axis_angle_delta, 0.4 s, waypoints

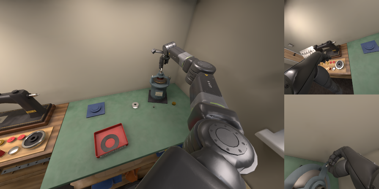R 516 -736 269, 4 -2 -100, 68 -73 4, 5, tips 15 38 124, 24 60 125, 6 55 125, -10 43 56, -22 42 51. L 531 146 418, 0 0 -100, -100 0 0, 96, tips 15 12 123, 21 -106 124, 4 -106 125, -13 -107 122, -28 -104 102. Base. Head -44 40. Camera 57 -61 653, 54 -53 -65, -69 -72 1

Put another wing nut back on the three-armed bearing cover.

right position: 0.0 0.0 -1.0; rotation: 0.81 0.57 0.13 0.2; gripper: 0.0; thumb: 0.1 1.2 -0.4; index: -0.1 -0.7 -0.2; middle: 0.0 -0.4 -0.2; ring: 0.0 0.0 0.0; little: 0.1 -0.1 0.1
left position: -0.1 0.0 0.0; rotation: -0.73 -0.68 -0.05 0.1
base: 0.0 0.0 0.0
